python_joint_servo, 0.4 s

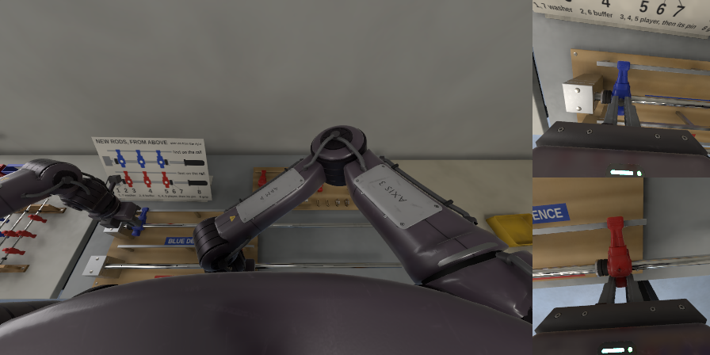R joints 78 -13 -114 107 -72 -15 29, 188 88 80, -3 0 -100, 1 -100 0, 19. L joints 92 90 -117 107 -66 -7 -74, 346 454 103, 1 0 -100, 0 -100 0, 10. Torso joints 822. Base. Head 0 56. Camera 126 5 712, 56 0 -83, 0 -100 0
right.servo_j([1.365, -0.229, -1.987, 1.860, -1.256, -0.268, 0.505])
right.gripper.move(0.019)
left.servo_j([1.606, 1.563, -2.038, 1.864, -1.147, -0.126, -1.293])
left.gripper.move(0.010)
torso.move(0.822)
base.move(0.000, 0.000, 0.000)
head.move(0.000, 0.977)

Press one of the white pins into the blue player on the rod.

right.servo_j([1.365, -0.229, -1.986, 1.858, -1.258, -0.266, 0.504])
right.gripper.move(0.029)
left.servo_j([1.608, 1.563, -2.036, 1.862, -1.153, -0.121, -1.295])
left.gripper.move(0.024)
head.move(0.001, 0.975)
